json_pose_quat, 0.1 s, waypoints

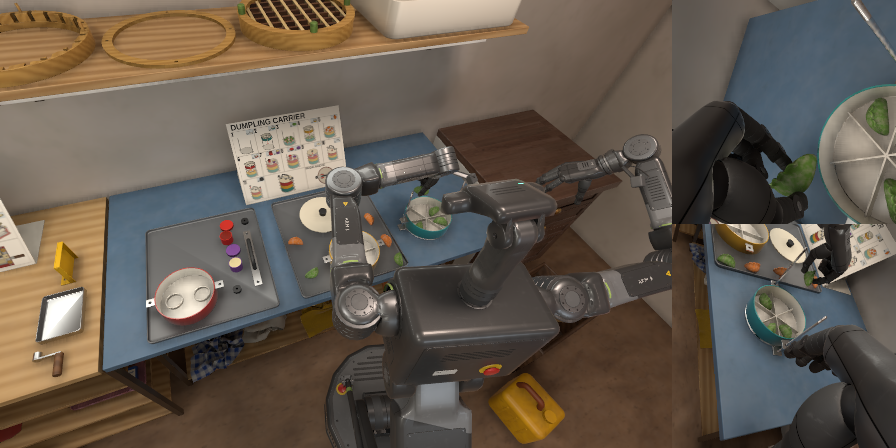R 371 -447 271, 0 0 -100, 34 94 0, 96, tips 15 -12 123, 21 106 124, 4 106 125, -13 107 122, -28 104 102. L 524 -88 166, 0 23 -97, -92 37 9, 12, tips 16 -27 125, 15 -65 126, 7 -44 70, -10 -41 62, -21 -39 57. Base. Camera -262 324 985, 62 -10 -78, -9 -99 5
{"right": {"position": [0.371, -0.447, 0.271], "rotation": [0.000, -0.174, -0.985, -0.001], "gripper": 0.096, "thumb": [0.015, -0.012, 0.123], "index": [0.021, 0.106, 0.124], "middle": [0.004, 0.106, 0.125], "ring": [-0.013, 0.107, 0.122], "little": [-0.028, 0.104, 0.102]}, "left": {"position": [0.524, -0.088, 0.166], "rotation": [0.063, -0.551, 0.826, 0.096], "gripper": 0.012, "thumb": [0.016, -0.027, 0.125], "index": [0.015, -0.065, 0.126], "middle": [0.007, -0.044, 0.070], "ring": [-0.010, -0.041, 0.062], "little": [-0.021, -0.039, 0.057]}, "base": [0.000, 0.000, 0.000]}

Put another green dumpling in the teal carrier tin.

{"right": {"position": [0.371, -0.446, 0.271], "rotation": [-0.004, -0.179, -0.984, 0.000]}, "left": {"position": [0.523, -0.088, 0.104], "rotation": [0.065, -0.545, 0.831, 0.088], "gripper": 0.000, "thumb": [0.016, -0.030, 0.124], "index": [0.015, -0.061, 0.125], "middle": [0.006, -0.043, 0.070], "little": [-0.021, -0.039, 0.058]}}
